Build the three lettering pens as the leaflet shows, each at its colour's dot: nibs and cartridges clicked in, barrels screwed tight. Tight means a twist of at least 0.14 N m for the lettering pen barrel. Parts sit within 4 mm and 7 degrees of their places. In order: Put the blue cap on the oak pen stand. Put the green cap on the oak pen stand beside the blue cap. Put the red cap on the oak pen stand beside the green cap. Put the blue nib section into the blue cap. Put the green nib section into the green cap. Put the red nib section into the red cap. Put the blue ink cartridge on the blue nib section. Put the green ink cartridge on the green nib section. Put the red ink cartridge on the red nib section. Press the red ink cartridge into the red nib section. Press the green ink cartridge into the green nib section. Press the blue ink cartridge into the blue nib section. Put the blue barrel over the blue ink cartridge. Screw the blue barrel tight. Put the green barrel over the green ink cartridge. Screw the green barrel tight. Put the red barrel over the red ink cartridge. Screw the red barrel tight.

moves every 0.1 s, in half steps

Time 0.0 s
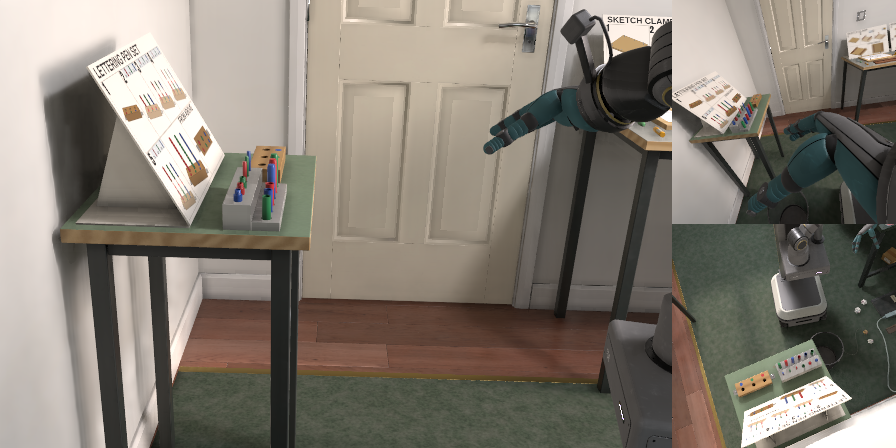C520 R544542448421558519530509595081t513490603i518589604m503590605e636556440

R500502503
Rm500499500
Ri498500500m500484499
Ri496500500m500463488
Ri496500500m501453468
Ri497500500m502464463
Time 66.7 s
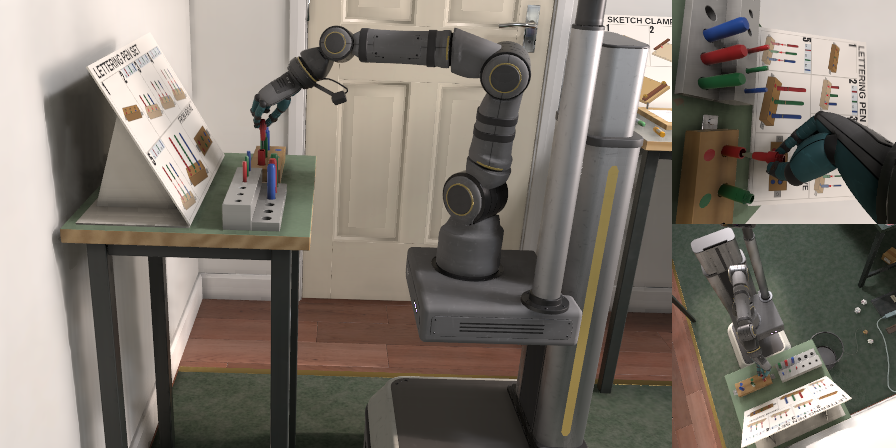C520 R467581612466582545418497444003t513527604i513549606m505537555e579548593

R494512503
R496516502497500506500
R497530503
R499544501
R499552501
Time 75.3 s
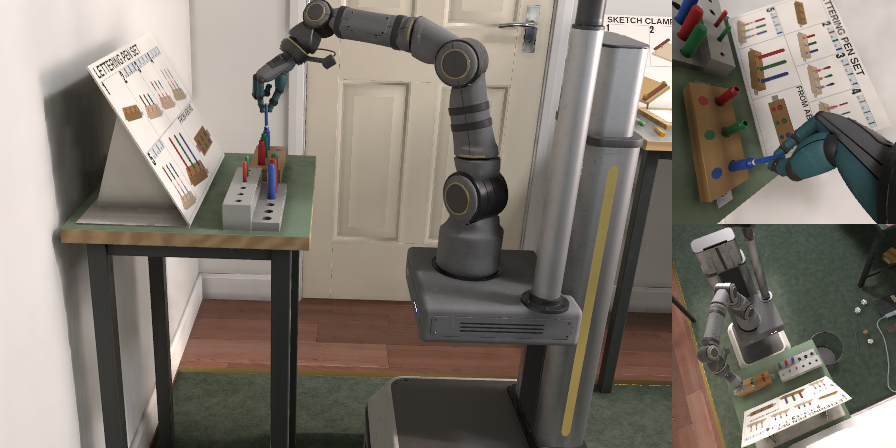C520 R466579641487598516413496451000t513531605i514547606m506536556e563549614

R499502501t500499500i500499500
Ri500501500
R500502500t500498500i500502500
Rt500498500i500503500
Rt501497500i500503500
Rt500495500i499506500m500500502
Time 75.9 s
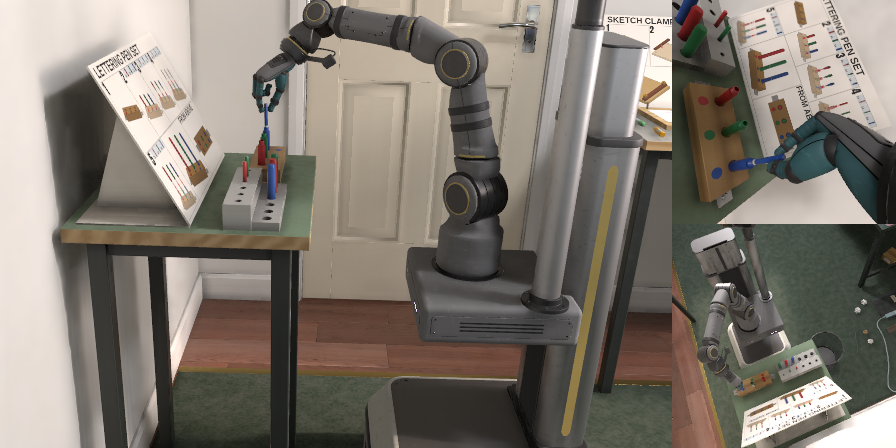C520 R466579641487598516413496451002t513528605i513550606m506536556e562549614

Rt500496500m500501503
Rm500501503
Rm500501503
R499490499
R500468494
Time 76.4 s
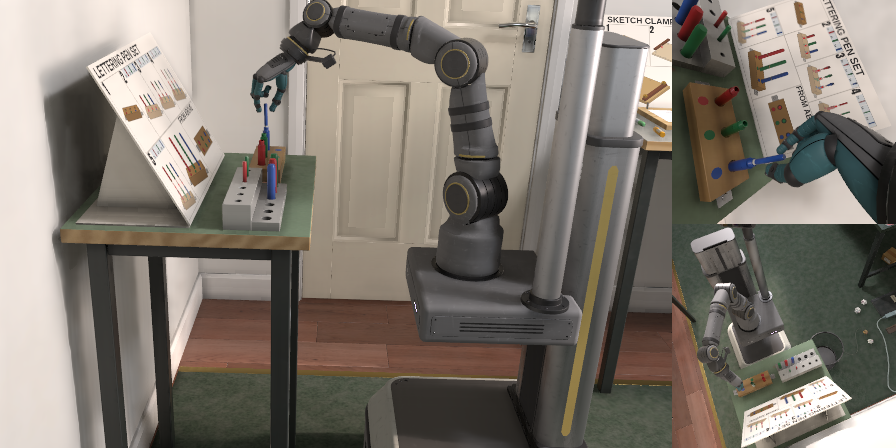C520 R466579641487598516413496451009t513524605i513555606m506537560e562549614

R498456468t500501500i500498500m500500501
R495460427
R493474388500500503500
R491488367m500500501
R491498359
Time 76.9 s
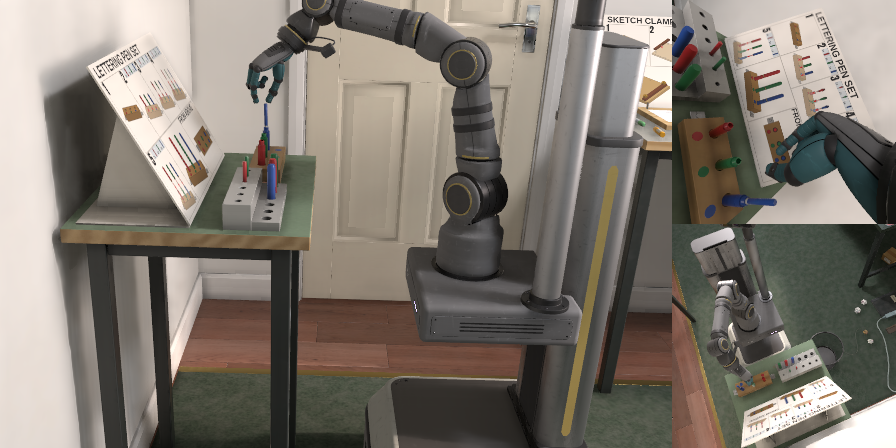C520 R465571626486598516413495451007t513525605i513553606m506537561e565548609

R491502356499500501500
R491504356m500499501
R492506357
R492520363499500501500
R492540369
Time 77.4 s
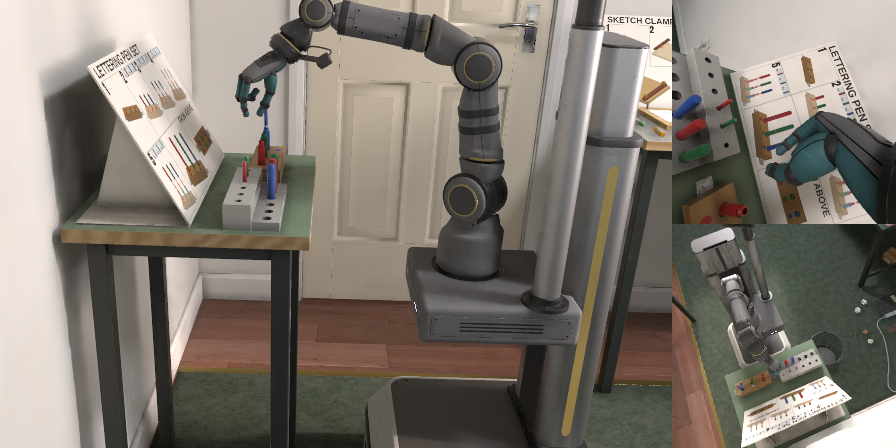C520 R463572596485598516413495451007t513525605i513553606m506536563e567547604

R493560394497500503500
R495572429
R499564466
R500542489
hold
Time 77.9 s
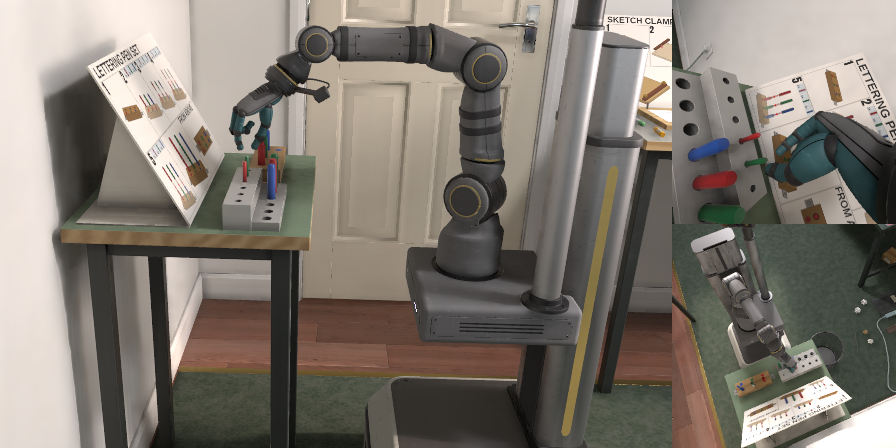C520 R463584581484598515413493451007t513525605i513553606m506536563e568547602

hold
hold
hold
R499516501
R497528503501498499500
R497536503
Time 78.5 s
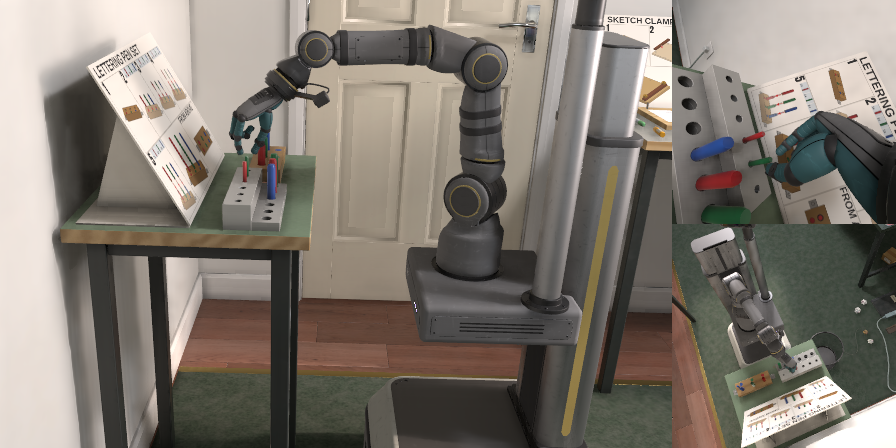C520 R463586581484598515413493451007t513525605i513553606m506536563e568547602

R499534501t500504500i501495500
R499526501t500506500i501493500
Ri501493500
R499508501t500506500i501493499
Rt500501499i500497499
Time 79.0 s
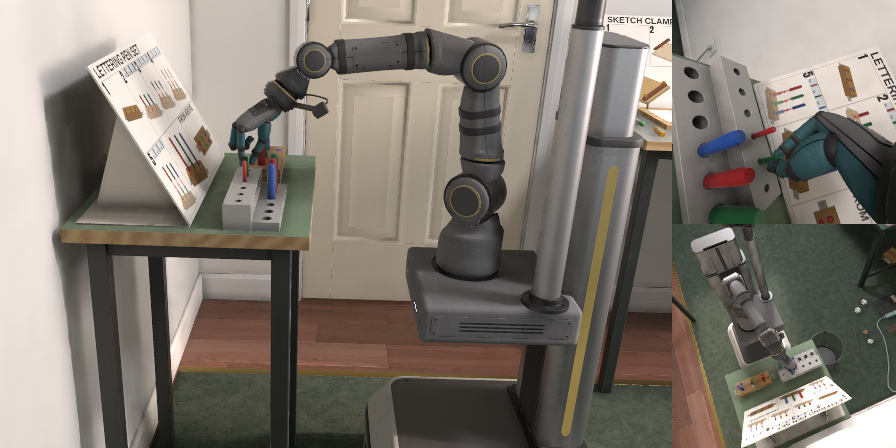C520 R462590581484598515413494450000t513530605i514547606m506536563e568547602

Rt500505498i501493498m500500498
Rm500500497
Rt501506498
Rm500500497
hold
Ri501493498m500500497
hold
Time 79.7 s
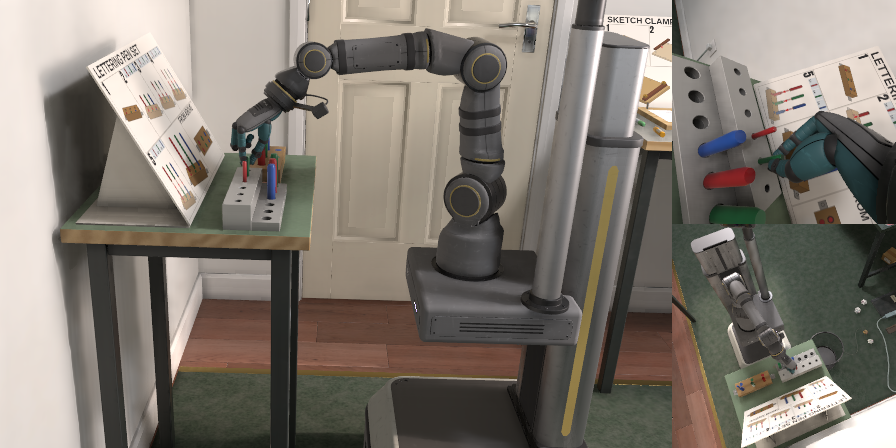C520 R462590581484598515413494450000t513530604i514546606m506536557e568547602

Rt500506498
R500492500m500501499
R500470500
R500444508
R502424524
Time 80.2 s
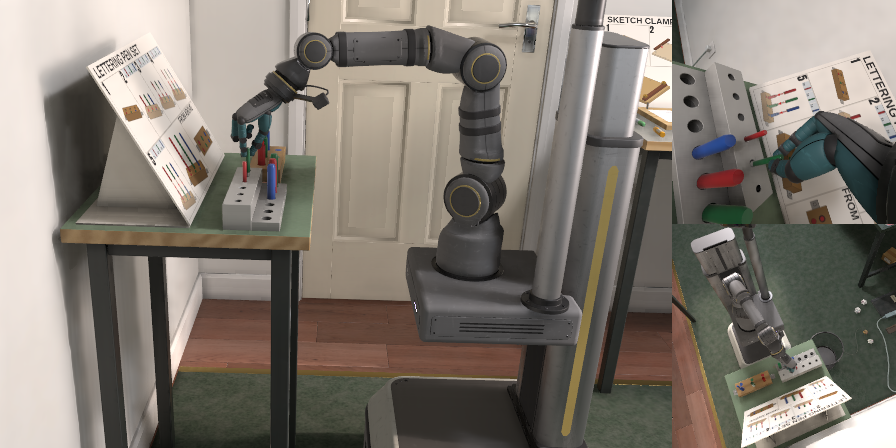C520 R462585582484598515413494450000t512530604i514545606m506537556e568547602

R503424555
R507440592
R509464621500502500500
R512484638
R512496644
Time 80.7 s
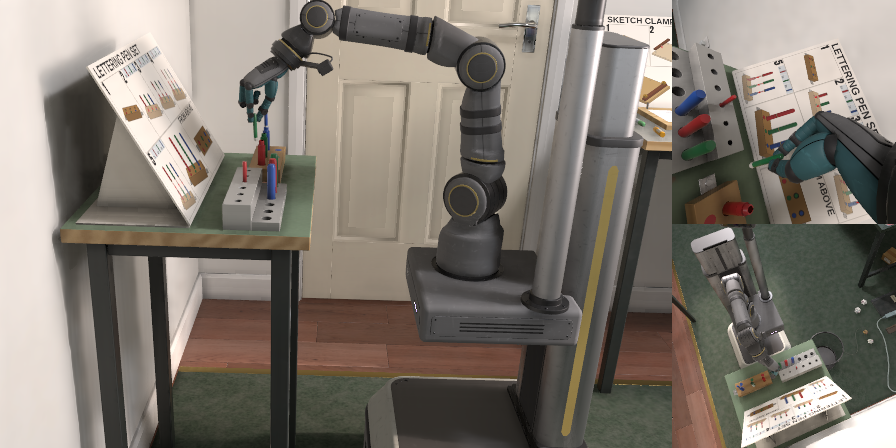C520 R464574602484598515413494451000t513531604i514546606m506537556e569547603

R514502645499500501500
R512508633
R510514612
R506516578
hold
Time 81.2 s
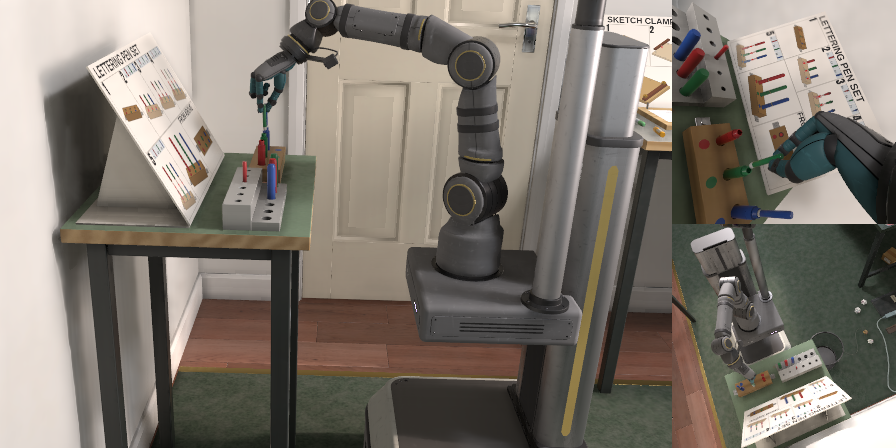C520 R466576626484598515413493451000t513531604i514546606m506537556e567547607

hold
hold
hold
Rt501506499i501493497
hold
R499504501497502503500
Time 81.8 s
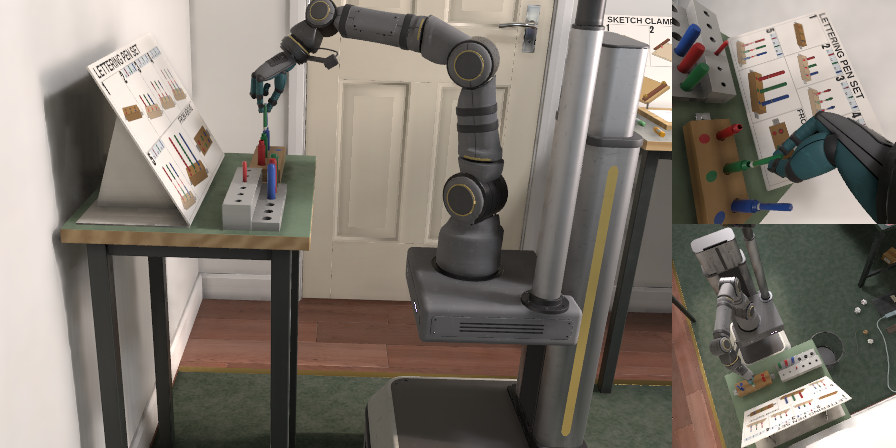C520 R466576627484598515413493451000t513530605i514545606m506537556e567547608

R497508503494502506500
R499510504492500506500
R499510504492500506500
R499510501
R499512501497500503500
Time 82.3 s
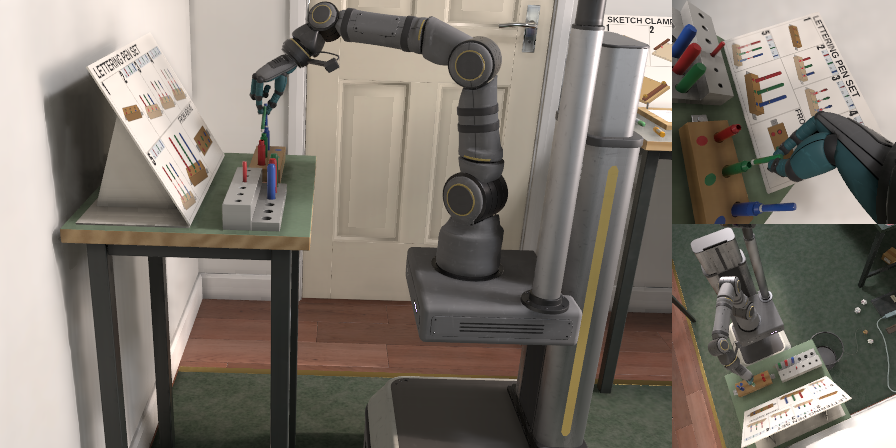C520 R466577627480597511413488452000t513530605i514545606m506537556e568547607

R499514499
R499514501
hold
R499510501
hold
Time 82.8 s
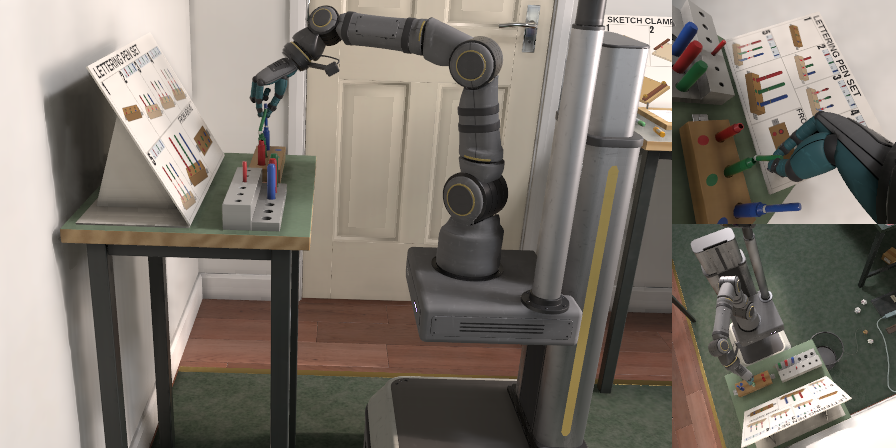C520 R466579627479597510413487452000t513530605i514545605m506537556e568547607

hold
hold
R499496499
R499488499
R500488500
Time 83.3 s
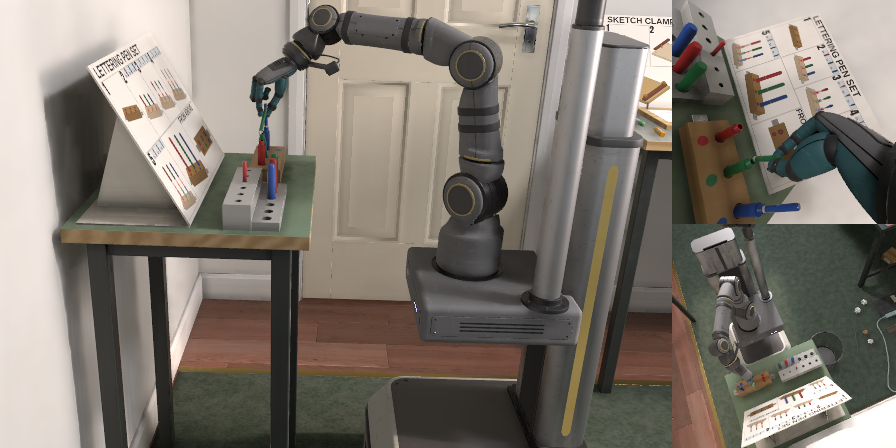C520 R466578627480597510413487452000t513530605i514545605m506537556e568547607

Rt501505498i500496499
hold
R499502501i501496499m500499501
hold
hold
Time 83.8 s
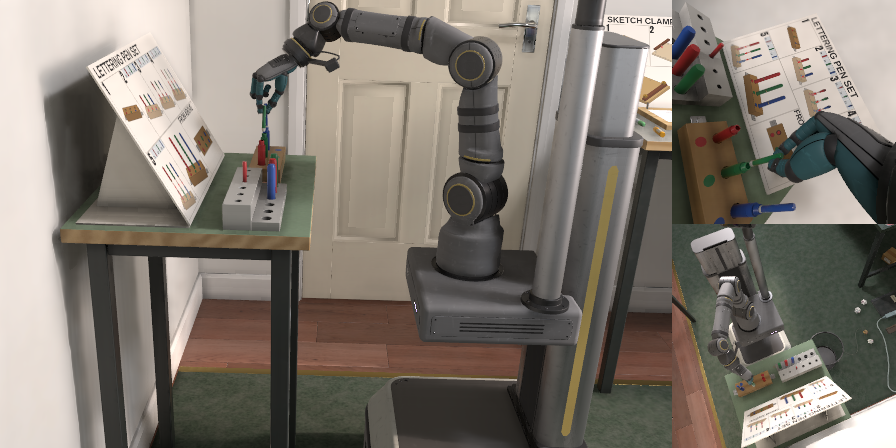C520 R466577627480597510413487452000t513531604i514546606m506537557e568547607

R499504499501500496500
R497504500505500491500
R497506500505500491500
R499506501506500494500
R500510500
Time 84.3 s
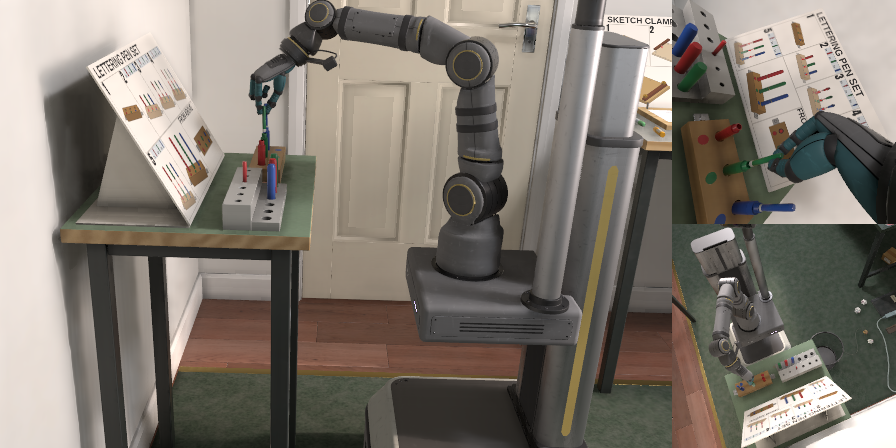C520 R466577627484598513413492452000t513531604i514546606m506536557e566548608

R500512500
R499514501
R499514501
hold
hold
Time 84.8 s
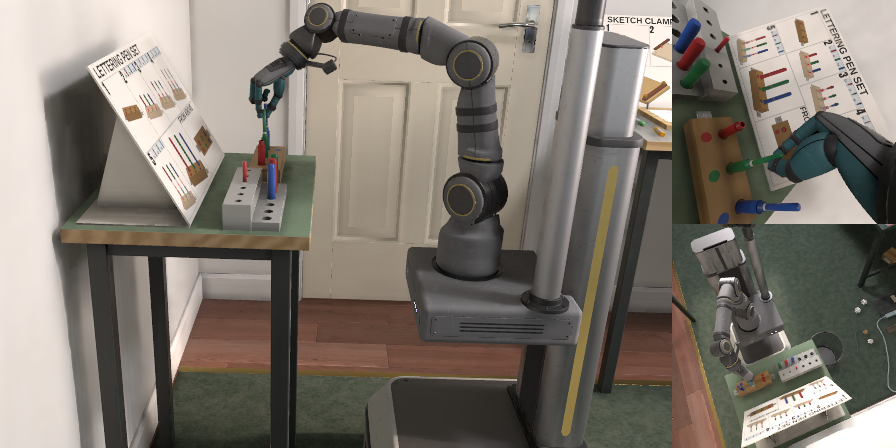C520 R466579627484598513413492452000t513531604i514546606m506536557e567547608

hold
Rt501503500
R500502500t500501500i500499500
Rt500499500i500501500
Ri500501500
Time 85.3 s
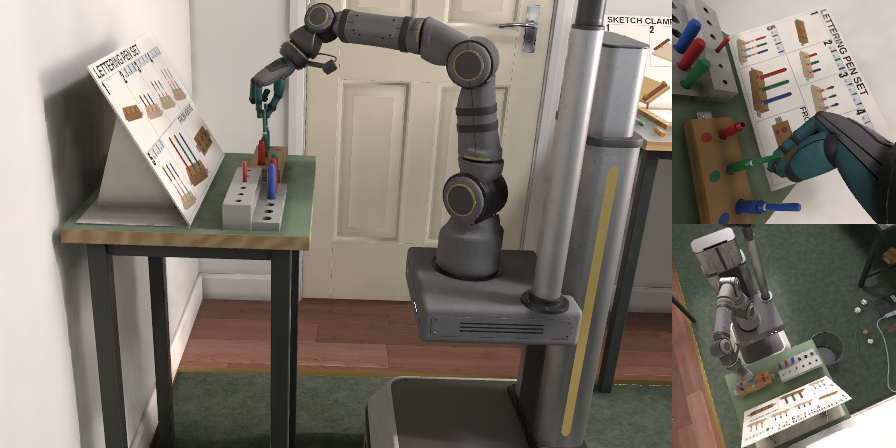C520 R466579627484598513413492452000t513530604i514547606m506536557e567547608

Rt500498500i500502500
Rt500497500i500503500
Rt500494500i499507500m500500501
R499502501t500495500i499506499m500500503
Rt500498500m500500502
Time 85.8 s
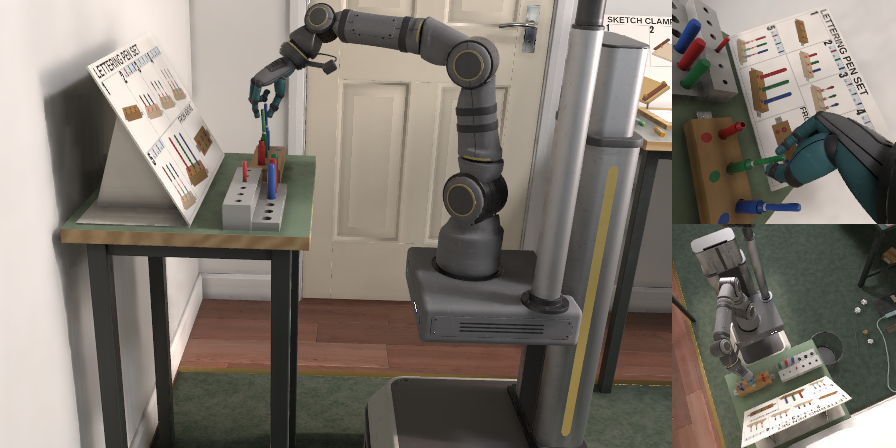C520 R466579627484598513413492452008t513524604i513553606m506536559e567547608

Rm500500502
R499492499m499500502
R498470496
R498458473t500503500i500498500m500500502
R496462435t500505499i500496499m500500499
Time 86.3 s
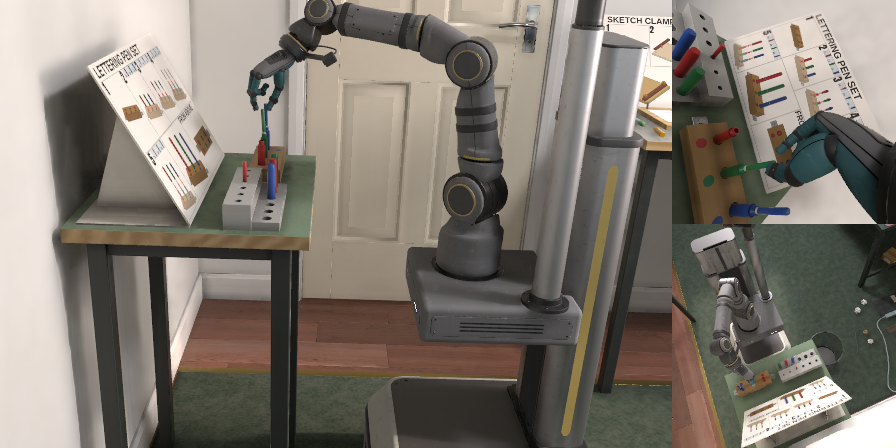C520 R466574625484598513413492452006t513526604i513553605m505536561e566548608

R495474398t500502500i500499500m500500501
R491488376t500499500
R492496369501500499500
R492500366503498500500
R491504364t500499500
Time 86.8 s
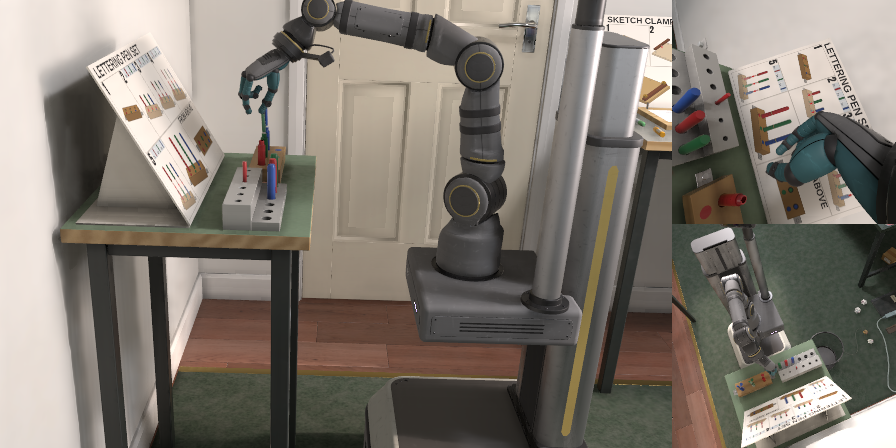C520 R464571599484598515413493451006t513526604i513553605m505536562e568547604

R490508366
R491522373
R493544383
R495562407
R496570438
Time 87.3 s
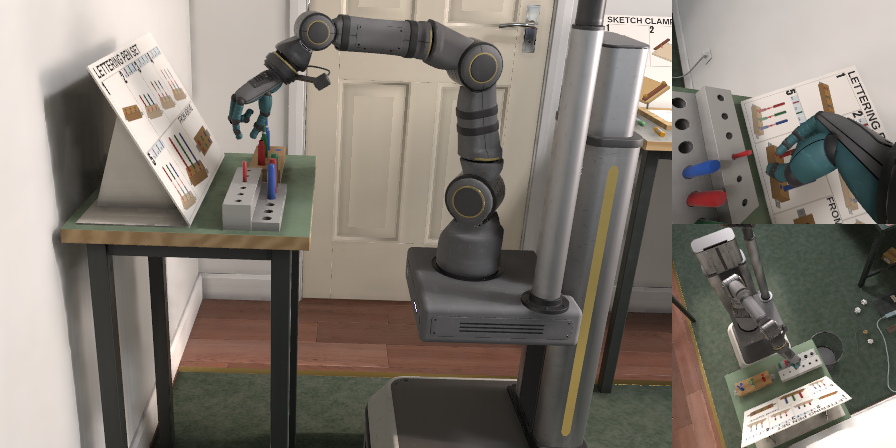C520 R463578575484598515413493451006t513526604i513553605m505536562e566548603

R498560470
R498538490500500500500
hold
hold
hold
hold
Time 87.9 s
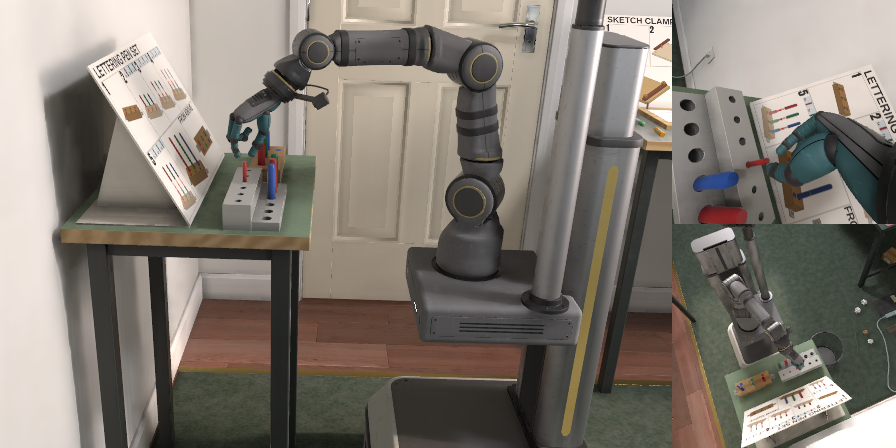C520 R462584573484598515413493451006t513526604i513553605m505536562e566548603

R500516503
R500528503
R500536503
R500534500t500502500i500498500
R500526500t500504500i500496500
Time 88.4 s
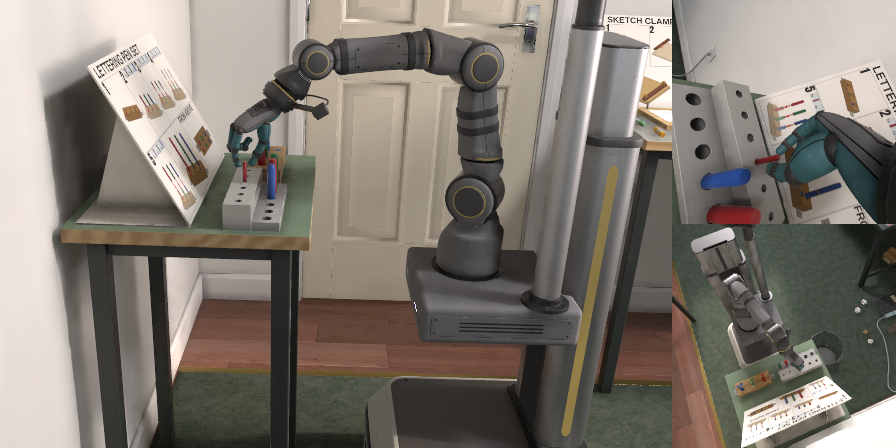C520 R462589573484598515413493451005t513527604i513552605m505536562e567547602

R500516500t500504500i500496500
Rt500504500i500495500
Rt500504500i501495500
R499504501t500504500i501495500
Rt500502499i500497499
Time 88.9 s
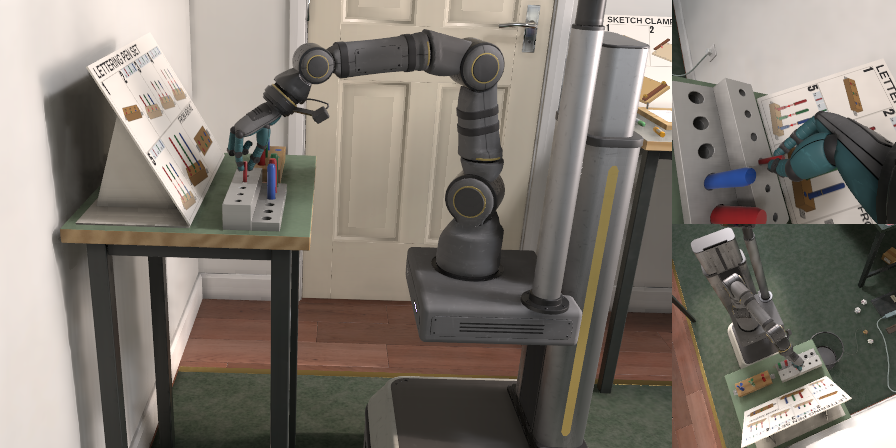C520 R462590573484598515413493451000t513530605i514547606m505536562e567547602

Rt501505498i501495498m500500498
Rm500500497
Rt501507498i501494498
Rm500500497
Rt500505499i500495499
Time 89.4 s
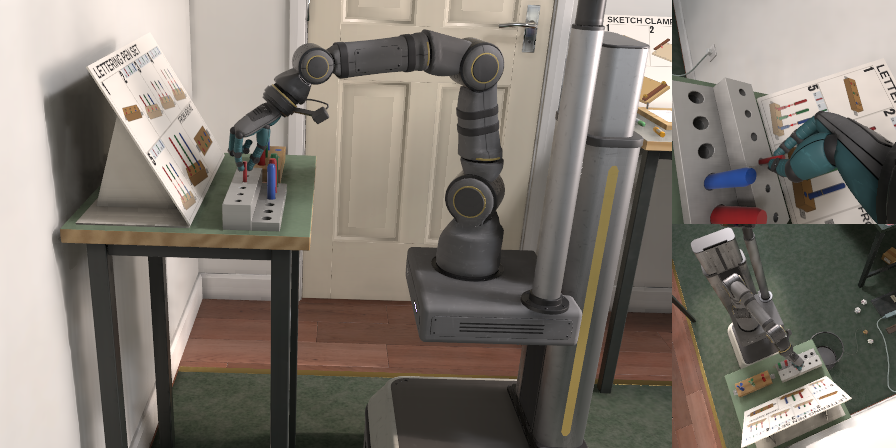C520 R462590573484598515413493451000t513531604i514547606m505536558e567547602

Rt500504499
R499492501
R499472501
R500448506
R502430516
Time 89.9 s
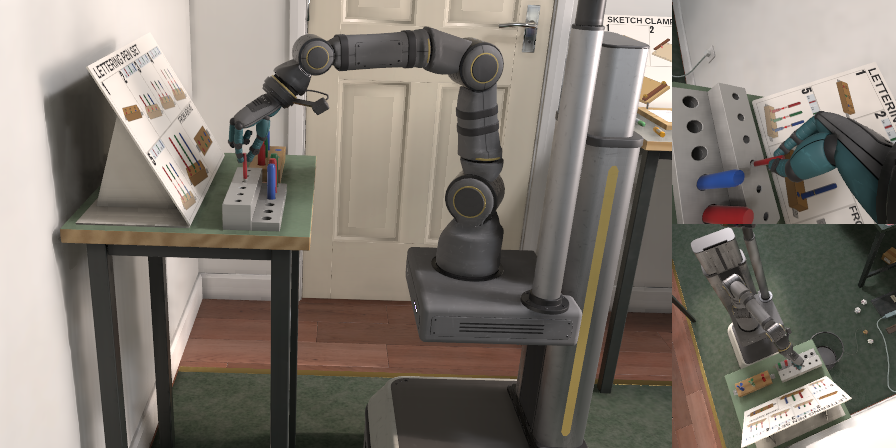C520 R462585573484598515413493451000t513531604i513547606m505536558e566548603

R505430541
R508440576
R510460606
R510478626
R512492633
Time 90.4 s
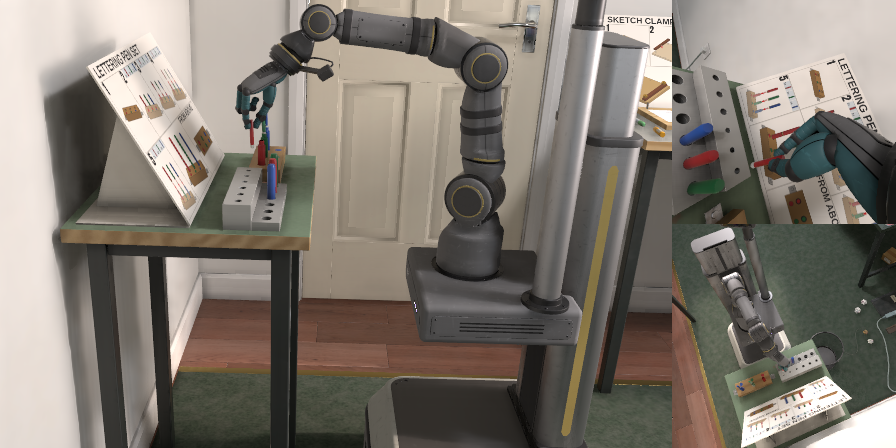C520 R464575591484598515413493451000t513531604i513547606m505536558e569547603

R513500634
R512506621
R508512599
R505514568
R504512537
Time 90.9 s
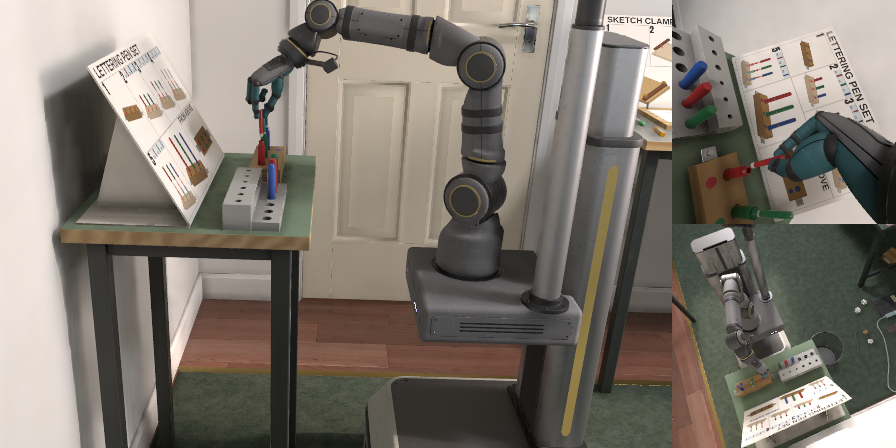C520 R466576612484598515413493451000t513531604i513547606m505536558e570547604

hold
hold
R499502501
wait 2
R497508500497500503500
R497514500494500506500
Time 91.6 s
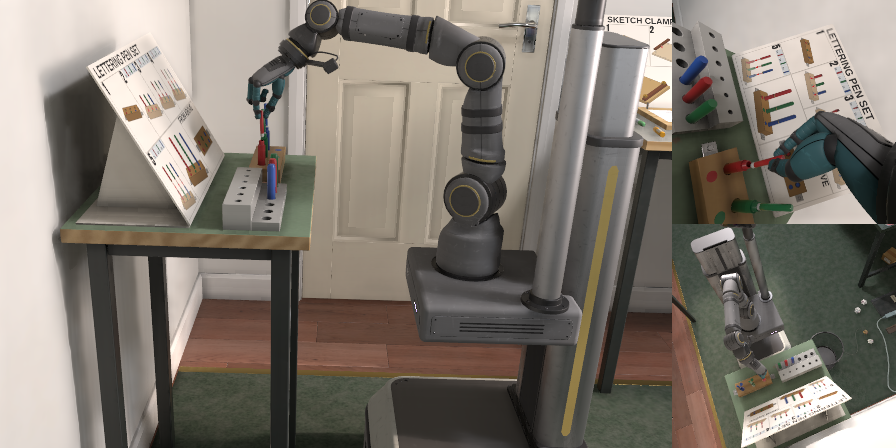C520 R466576613484598515413493451000t513531604i513547606m505536558e570547604

R499516501494500506500
R500516500
R499514501
R500514500
hold
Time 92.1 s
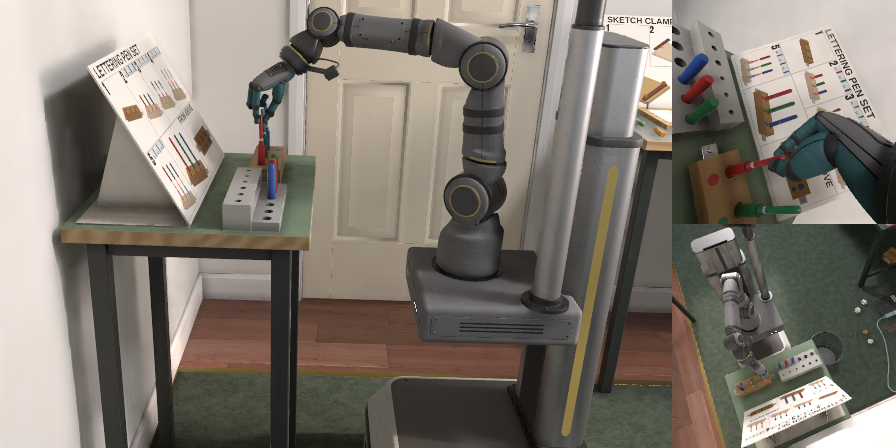C520 R466579613481597512413490451000t513531604i513547606m505536558e571547604

hold
R499506501
R499506501
hold
Rt502504499i501494498
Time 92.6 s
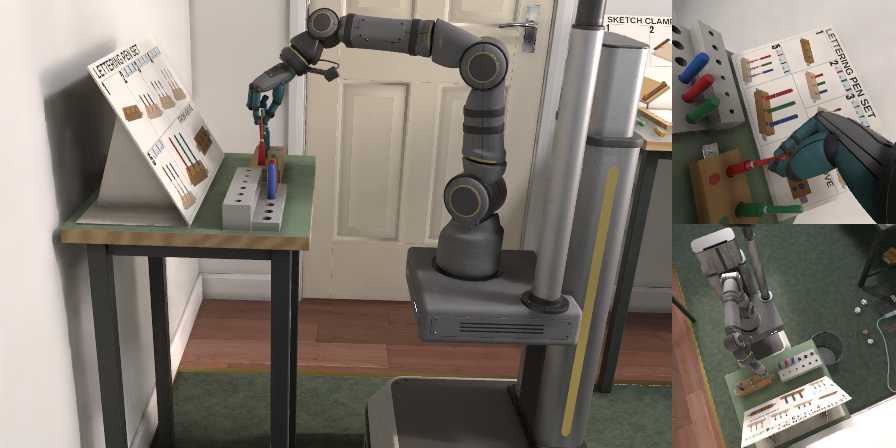C520 R466579613481597512413489451000t512531604i513547606m505536558e571547604

Rt501502500i500497499
R499502501t499500500i500501500
Rt500499500
Rt500498500i500502500
Rt500498500i500502500
R500502500t500497500i499503500
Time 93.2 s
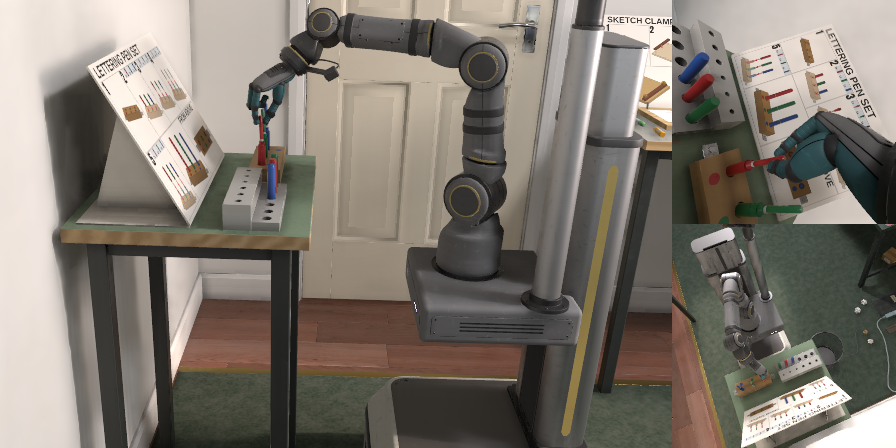C520 R466579613481597512413490451001t512529605i513549606m505536558e571547604

Rt500495500i499506500m500500502
Rt500497500
Rm500499503
Rt501499500m500500502
R499500501m500500502
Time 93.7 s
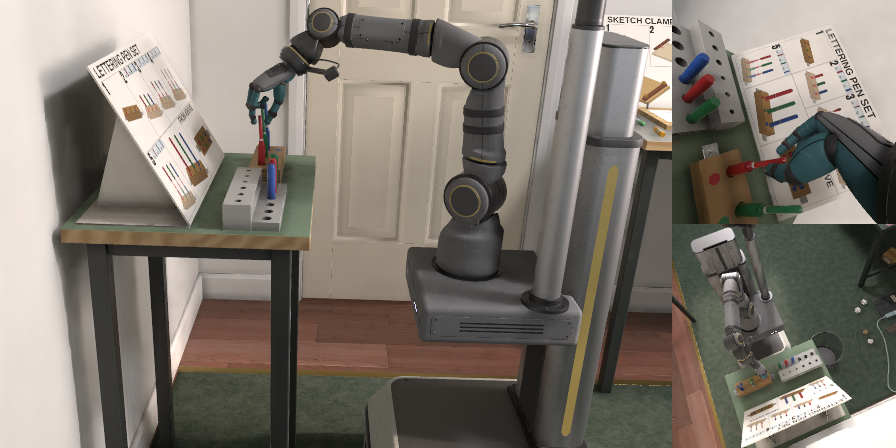C520 R466579613481597512413490451007t512525605i513554606m505536561e571547604

R501482501
R504466501500502500500i500500499
R506464500496512499500m500500501
R503476500491524495500
R503488500488534492500
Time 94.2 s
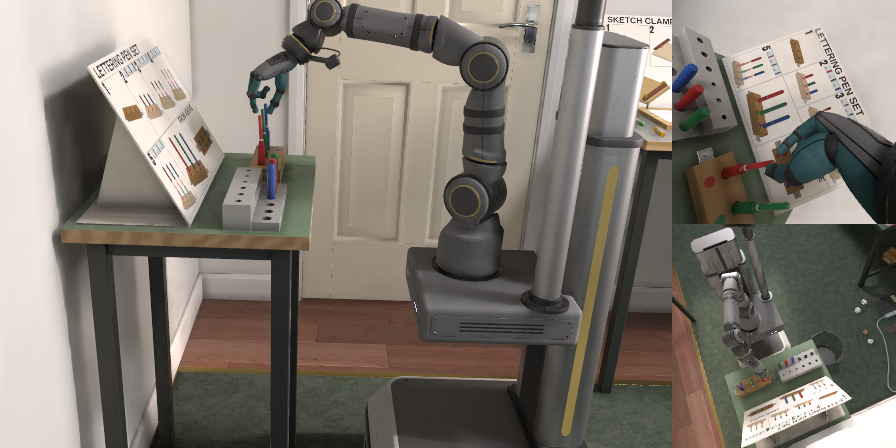C520 R467573613484598511410490458008t513525605i513554605m505536562e571547603

R504494501487538490500
R504494501486540492500
R506496500486540492500
R504496501486538492500
R507496501487538490500
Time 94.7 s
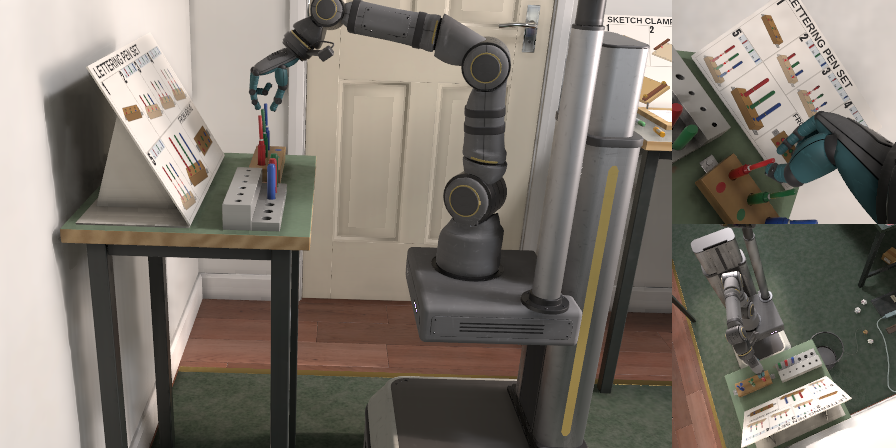C520 R468572612492600505401493486008t513525605i513554605m505536562e572547603

R506496503488532492500
R504498501490526493500
hold
hold
hold
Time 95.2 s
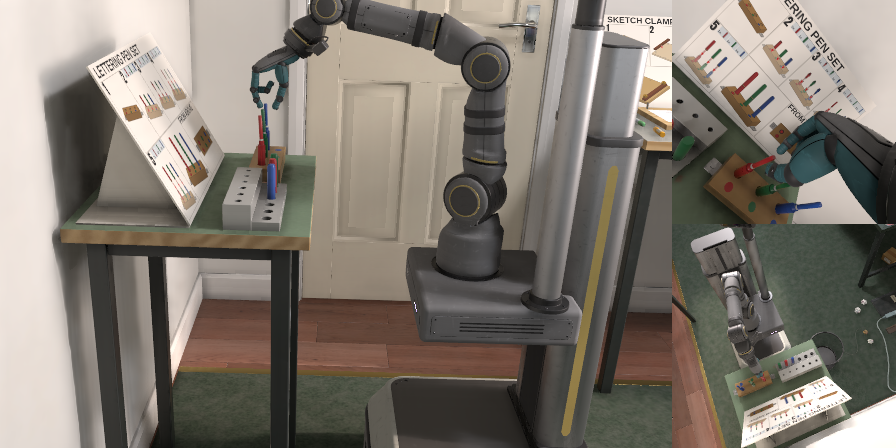C520 R469571612496600500400496501008t513525605i513554605m505536562e572547603

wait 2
Rt500496501i500505502m500500504
Rt499486502i500517503m499503518
Rt500474501i502526501m498521536
Rt500470498i505528497m497541537
Rt500477496m499549523
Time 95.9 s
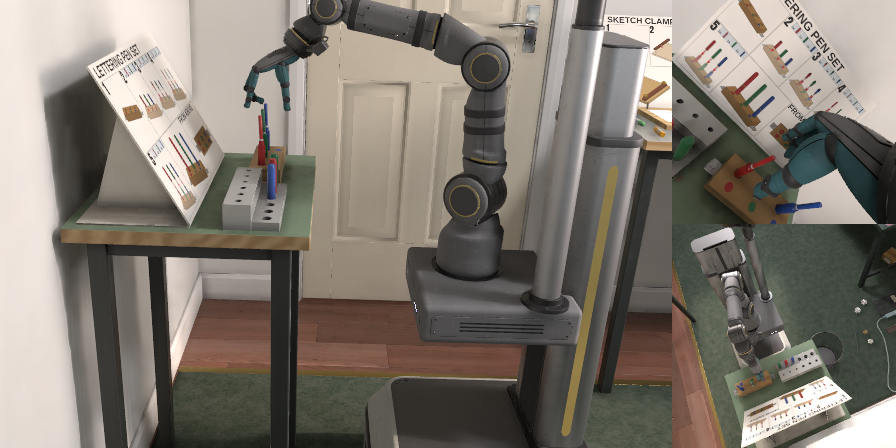C520 R469571612496600500400496500063t513498606i516583606m503563602e572547603

Rm500531508
Rm501518501
hold
hold
Rm500502499
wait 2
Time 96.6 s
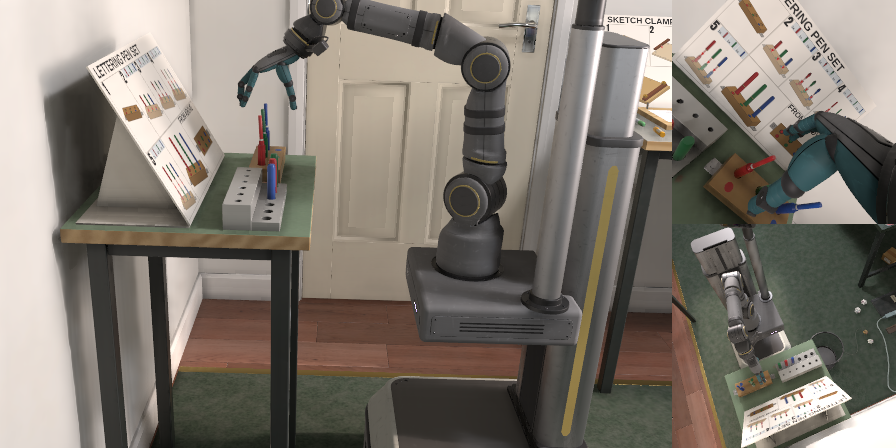C520 R469571612496600500400496500081t512489603i517587605m504590605e572547603

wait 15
R497528503t500506501i500498500m500498500
R496554504t500511502i500493501m500492501
R494582506i500490500m500487500
R496594504i501495499m500494500
R497592503t500506501i500503499m500501500
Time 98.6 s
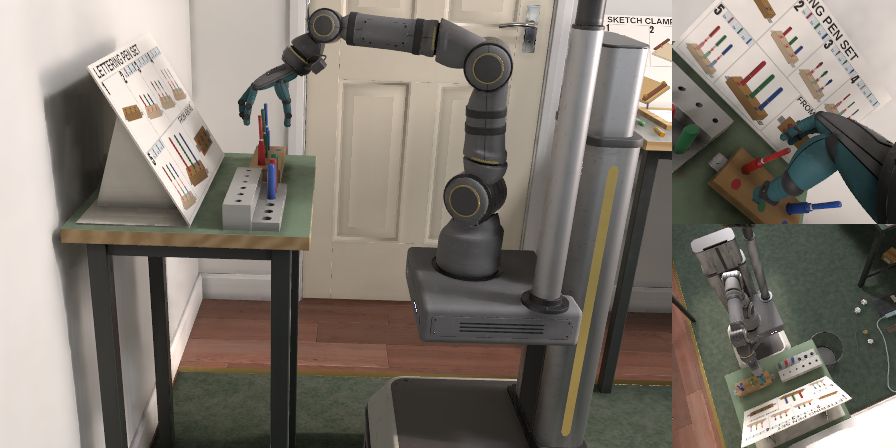C520 R469581613496600500400496500066t512499605i517576606m504579605e573547602

R499582501t500501500i500504499m500498500
R501562501i500501500m499500500
R503544500t500502500i500496500m500498500
R504530498t500501500i500500499m500498500
R504524496t501500500i500501500m500499500
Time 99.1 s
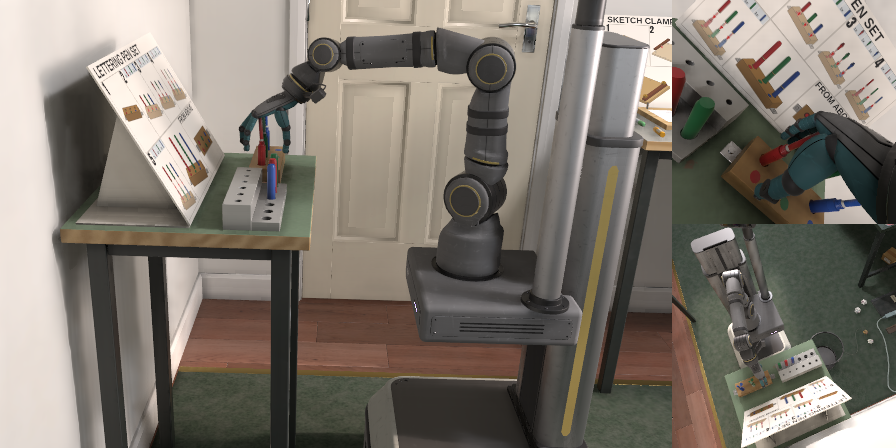C520 R469593613496600500400496500064t512502605i517578606m503579605e574547601

R503528497t500504500i500499500m500498500
R501530499t500500499i500497500m500498500
R500530500t500502500i500497500m500499500
Rt500498500m500499500
hold
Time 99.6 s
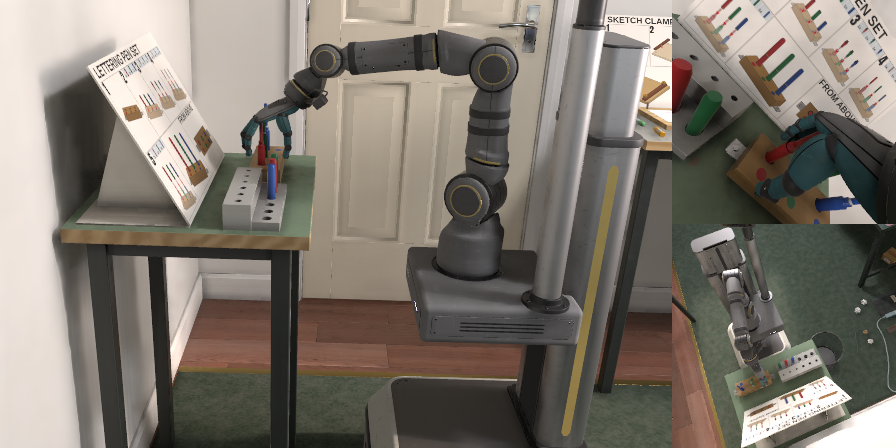C520 R469595613494600500400494501061t513503605i517577605m503577605e575547601

hold
hold
R499496499
R496476504
R492466531
R492468564
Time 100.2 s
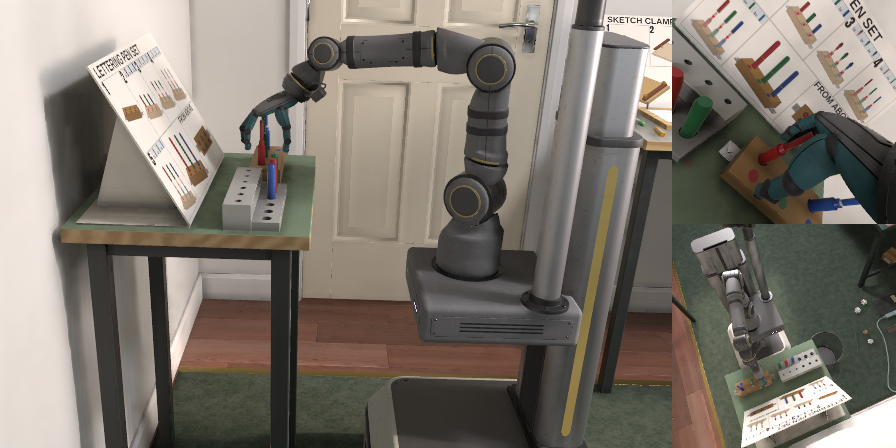C520 R469592615496600500400496500062t513502605i517577606m503577605e574547601

R495488581
R498506578
R503520552
R503524525
R506526506
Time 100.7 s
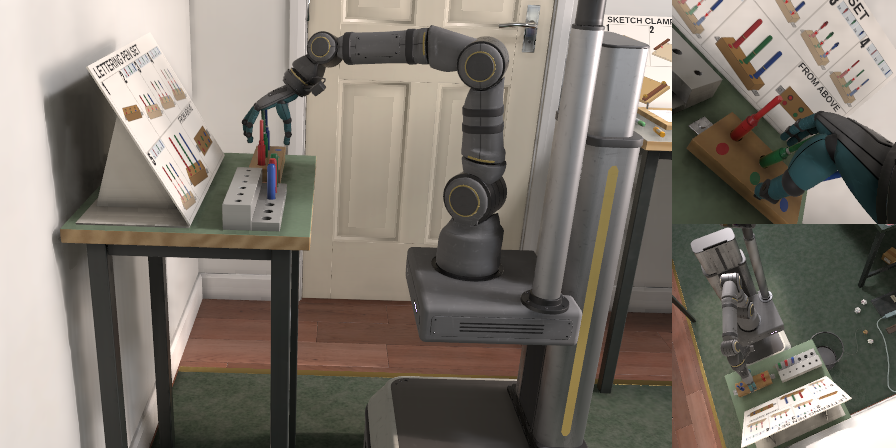C520 R469593626496600500400496500062t513502605i517577606m503577605e571547604

R506524500500502500500
R504528498
R501532499
R500530500
hold
